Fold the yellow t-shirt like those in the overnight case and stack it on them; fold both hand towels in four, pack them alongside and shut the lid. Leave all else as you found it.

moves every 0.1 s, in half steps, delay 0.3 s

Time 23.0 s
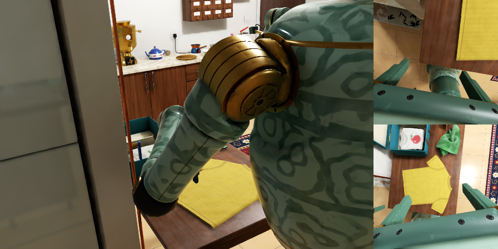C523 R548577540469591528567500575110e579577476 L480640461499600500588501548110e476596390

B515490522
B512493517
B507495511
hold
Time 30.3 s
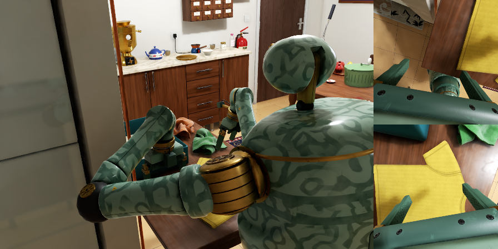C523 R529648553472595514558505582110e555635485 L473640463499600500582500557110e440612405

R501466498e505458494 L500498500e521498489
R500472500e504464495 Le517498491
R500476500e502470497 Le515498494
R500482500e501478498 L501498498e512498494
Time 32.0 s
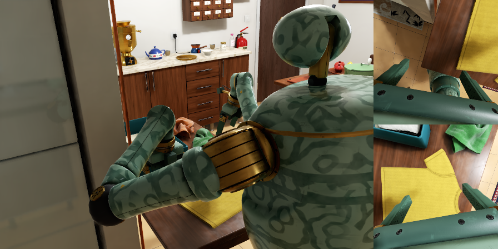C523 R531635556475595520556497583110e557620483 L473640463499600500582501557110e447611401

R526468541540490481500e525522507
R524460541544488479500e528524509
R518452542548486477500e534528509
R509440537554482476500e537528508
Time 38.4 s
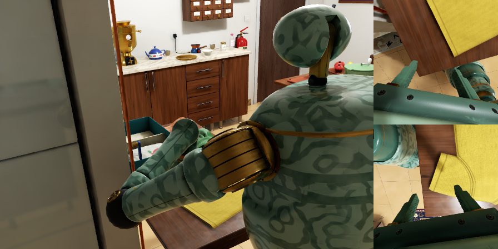C523 R576672499500600500435500576077e648626501 L492653466499600500600501490077e455619408

R501508498 L532522505500534500500e525526510
R502508497500500500494 L532522505500534500495e523520510
R502508497 L532522505500534500500
R502508497500500500495 L532522505500534500494
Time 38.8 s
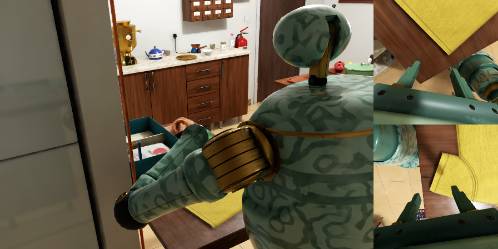C523 R576674499500600500435500576066e648627499 L499658468500600500593500464066e459623411

R501508498 L532520505501534498500
R501508498500500500494 L532522505503534500495
R501508496 L529526505502534501500
R501510496500500500497 L528532504500532500496e522516504
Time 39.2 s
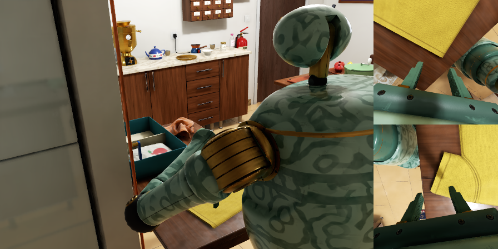C523 R577676499500600500435500576055e649628498 L506663469500600500580500440055e465628413

R502508497 L519542502500520500500
R501506498 L509550502
R501504498 L503544500
L500534500
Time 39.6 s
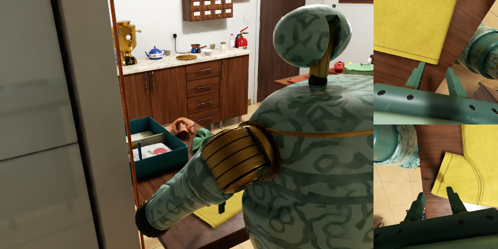C523 R577678498500600500435500576046e649628497 L511671470500600500565500424046e470632413

L500518500
R500500500500500500497 L501506498501500498497
L500500500501500498497
L500498500500500500500
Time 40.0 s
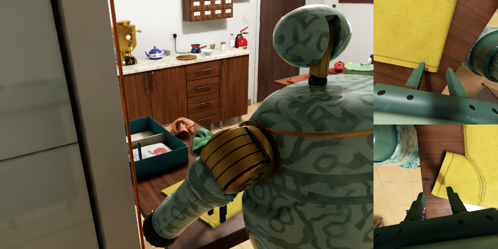C523 R577679498500600500435500576046e649629497 L511679470500600500565500424046e474636410

hold
hold
hold
R501502498 L500502500
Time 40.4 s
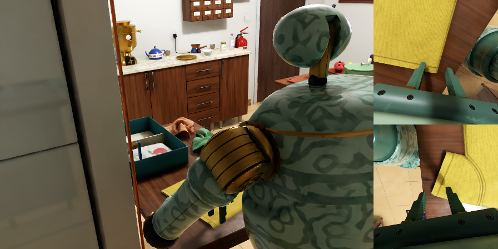C523 R577679498500600500435500576043e649629497 L511679470500600500565500424043e474636410

R501506498 L498506499
R500510500 L500510497
R498512499 L500512497
R498514499 L500516497
R500518500 L497518498
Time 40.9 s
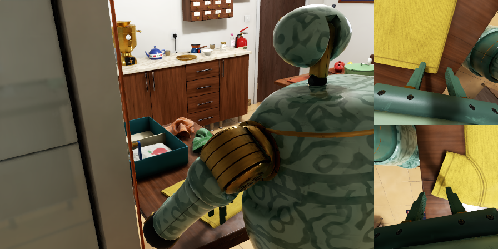C523 R577680498500600500435500576043e649629496 L511680470500600500565500424043e474637409

R498516499 L497516498
R498514499 L498514499
R498510499 L500510497
R500508500 L500506497
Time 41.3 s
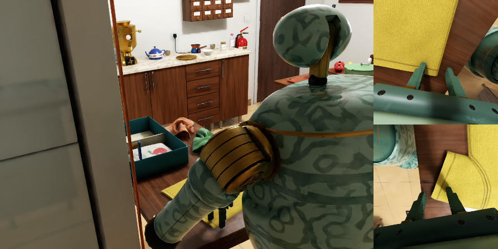C523 R577684498500600500435500576043e649630495 L511684469500600500565500424043e475638407

L500506500
hold
hold
hold
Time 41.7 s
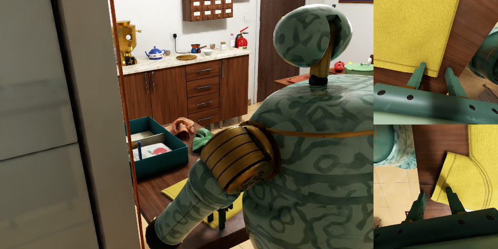C523 R577685498500600501435499576043e649631494 L511685469500600501565501424043e476638407

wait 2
R499506502498500499495 L499504502498500499495
R498504503498500499489 L496502502498500499489
R495504503 L495502503
R496504502498500499490 L495502503498500499494
R496504505498500499490 L495502506
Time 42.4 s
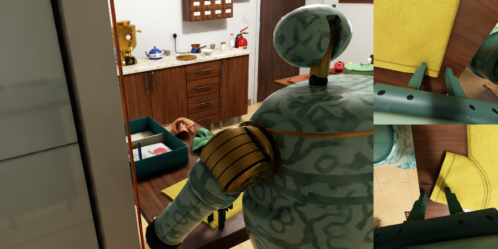C523 R576685498500600501435499576032e649631494 L510685470500600500565501424032e475638407

R496504505498500499497 L495502506500500500491
R495504506 L495504506500500500490
R496504505500500500492 L496502505500500500496
R496504505 L493502505
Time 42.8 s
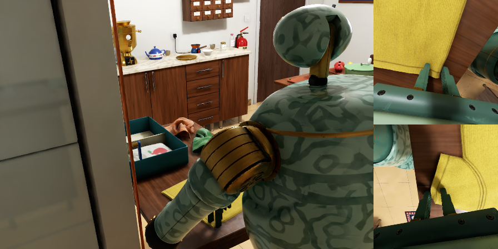C523 R575685499500600500435500576019e647631495 L509685471500600500565500424017e475638408

R496504505500500500495 L493504505500500500494
R494504508498500499495 L492504507500498500494
R494504508 L494502508
R495504506 L495502506
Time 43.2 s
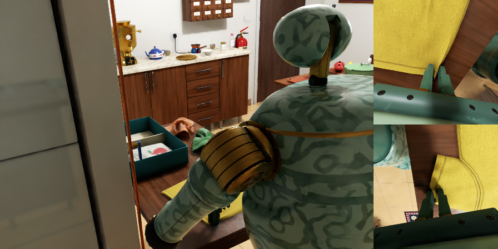C523 R574685500500600501435499576004e646631495 L509685472500600500565500424005e475638408

hold
L497504500
hold
hold
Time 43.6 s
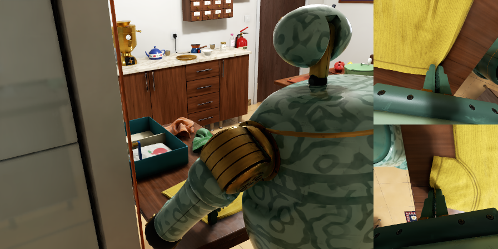C523 R573685501500600500435500576004e645631496 L508685473500600500565500424005e475637409

R499498502 L497500500498500499500
R496490505 L497498500497500498500e505502504
R494480508 L496494502495500496500
R493470509498500499500 L499490502494500495500
R489462514e481492521 L496486505494500495500
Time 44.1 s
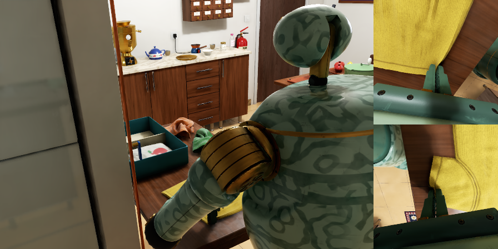C523 R573684502500600500435500576004e645631497 L507684473501600499565499424005e475638409

R484458518497500498500e476490524 L495486506492502494500
R480456522497500498500 L495484506491500493500
R479458524497500498500 L495484506491500493500
R477462526497500498500 L494486508491500493500
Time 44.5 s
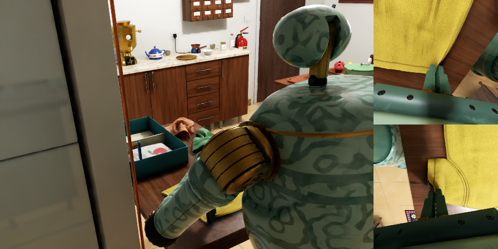C523 R571676505501600499435502576004e641629501 L507682474505600494565492424005e474636412

R475464529 L491486508491500493500
R473468532497500498500 L491486508493500492500
R471472533 L494488508493500492500
R470476535498500499500 L493490509491500493500
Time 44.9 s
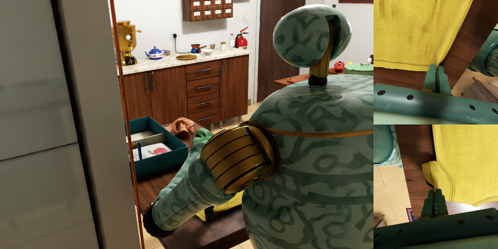C523 R565667511503600497435504576004e635625509 L505679476511599487564483425005e473632416

R470480535498500499500e461490518 L490490510491500493500
R469484537497500498500e459494514 L490490510492500494500
R467488535e459494511 L493492509493500492500
R467494535500500497500e458494508 L491494511492500491500
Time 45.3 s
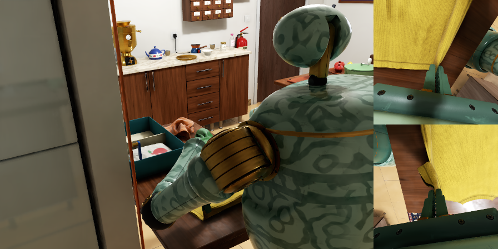C523 R559662519504600495436507576004e627621514 L503676478516597481563475427005e472629420

R469500537500500497500 L490498510491500493500
R469504537498500499500 L490500510492500494500
R467508535498500499500 L493500509492500494500
R468512534498500499500 L493500509491500493500
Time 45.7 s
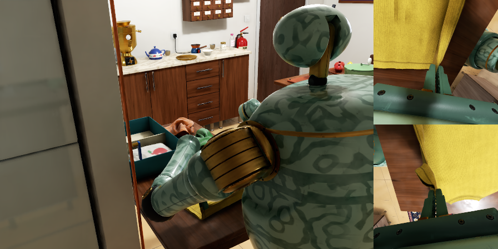C523 R552661527507599493436510576004e617620516 L501675480522594474561466429005e473627424

R470518532498500499500 L493502509491500493500
R473522532 L493504509492500494500
R474526530498500499500 L494506508492500494500
R476530527e454512484 L494506508493500492500
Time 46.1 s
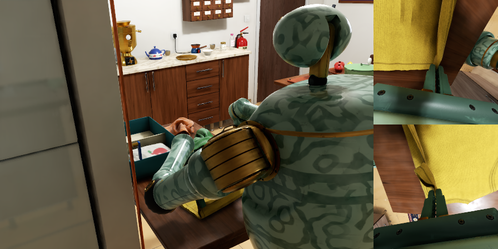C523 R545664535508599490436513576004e608620516 L499676483527591468559458431005e474624429

R477534526498500499500 L492508507493500492500
R480538522 L493510505492500494500
R482538519501500498500 L496510505492500494500
R489534514501500498500 L498508503492500494500
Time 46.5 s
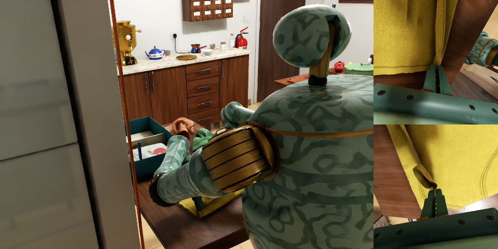C523 R540670541510599488436515575004e598622513 L498677484532587463557451434005e477622433

R491528511500500500500 L499508502494500495500
R494522508500500500500 L499506502495500496500
R496516505
R499508502 L500500500
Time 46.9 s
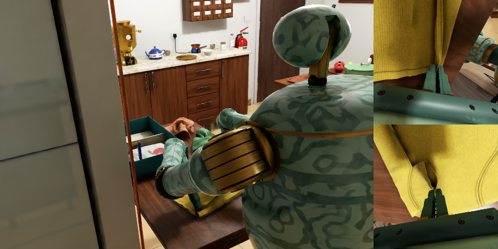C523 R537678545511599487436517575004e591621511 L497679485536583458554444437005e481620438

hold
hold
hold
R498500503503500502511 L498502503513500510510
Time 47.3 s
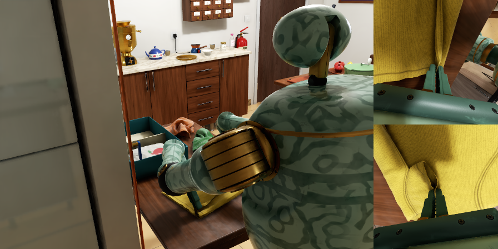C523 R536680545511599487436517575004e589621511 L497680486537582457554443438005e482619439

R495500506506500505518 L496502505524500521517
R493500505508500506500 L496500502529500525500
R492500507509500507506 L495500503530500523506
R491502508508500509500 L493500509527500521500e492524465
R493502509507500508506 L489502514521500519506
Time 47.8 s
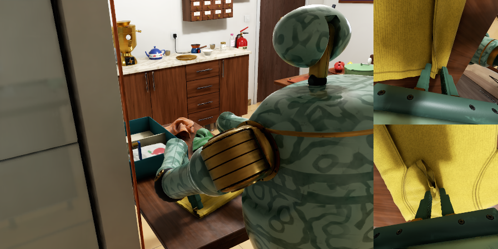C523 R536680546509599490436513576022e590622511 L496680486528590467559457432022e477624431

R493500509506500505500 L488502516519500518500
R493500509505500504506 L486502515521500519506
R491500508506500505500 L486500515522500517500
R493500509506500505500 L486500515520500516500
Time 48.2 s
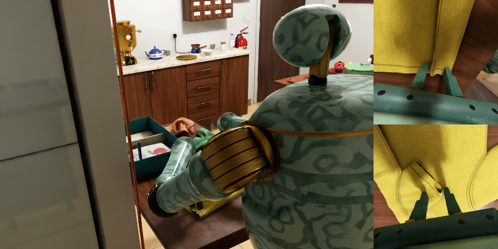C523 R534681548503600496435505576034e592622510 L494681489513598485564480426034e476628425

R490500513 L486500517
R484500518 L485500516503500502500
R481498521 L482498519
R482498519 L482498519
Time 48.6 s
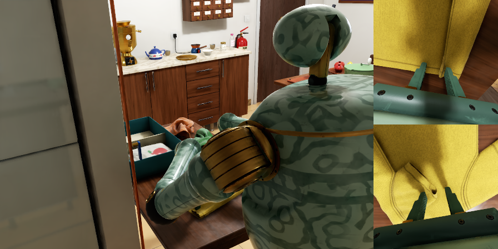C523 R532681551500600500435500576040e591622510 L491681492501600500565499424040e475629422

R482496519 L485498519
R484494518502500501503 L485494519500500500503
R487474513 L484476520
R493454509 L486456522
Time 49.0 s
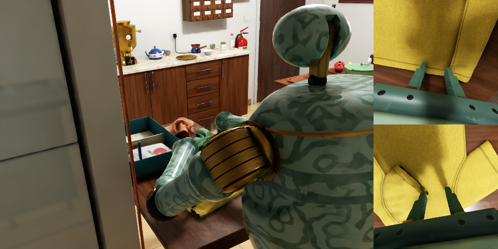C523 R528681555500600500435501576040e583616511 L487681497500600500565500424040e476627426

R493444509 L488446521
R494448508 L490446520
R498468503 L493468512
hold
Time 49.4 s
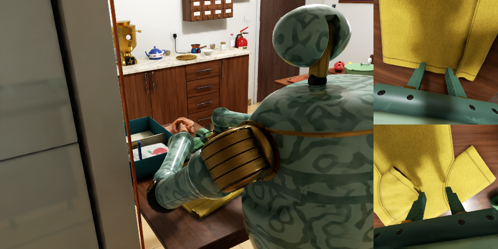C523 R525674558500600500435500576043e581612512 L484674501501600500565500424043e475623430

hold
hold
R500500500
hold
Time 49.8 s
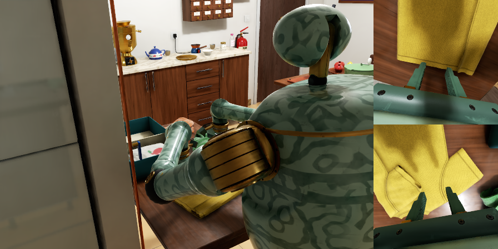C523 R525669559500600500435500576043e581611513 L483669504501600500565500424043e474620432

L502498497 B501500501
L509498495 B504499503
L513500493499502502500 B507498506
L516500492499504502500 B509498508
L520498490500504500500 B511497509
